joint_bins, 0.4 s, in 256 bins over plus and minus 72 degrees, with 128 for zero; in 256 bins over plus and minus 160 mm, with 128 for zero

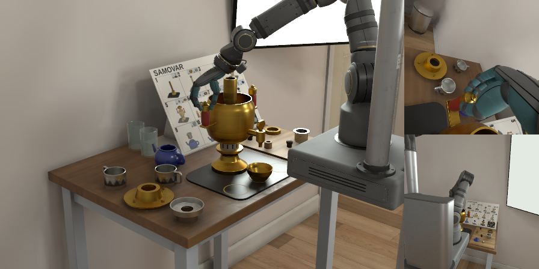R joints -135 -23 -105 120 -30 21 5, 437 210 232, -1 -1 -100, 73 68 -1, 16, tips 12 26 104, 19 53 104, 5 56 105. Torso joints 565. Base. Camera -634 1365 730, 64 -68 -35, -73 -68 -1

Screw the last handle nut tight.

109 140 110 130 123 127 157 2 129 133 126 128 126 127 128 125 126 128 128 128 128
